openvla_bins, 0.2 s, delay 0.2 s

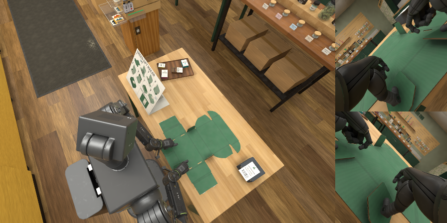R 102 370 1156, 14 31 94, 74 -67 11, 29, tips 14 10 91, 13 68 92, 5 37 62, -8 34 56, -18 33 50. L 25 255 1222, 18 38 91, -94 34 4, 29, tips 13 -11 90, 13 -68 91, 5 -37 62, -8 -34 56, -18 -33 50. Base. Camera 1219, 1 -44 -90

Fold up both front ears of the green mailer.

127 128 128 128 128 128 89 128 128 128 128 128 128 128 128 128 128 128 128 128 128 128 128 128 128 128 128 128 95 128 128 128 128 128 128 128 128 128 128 128 128 128 128 128 128 128 128
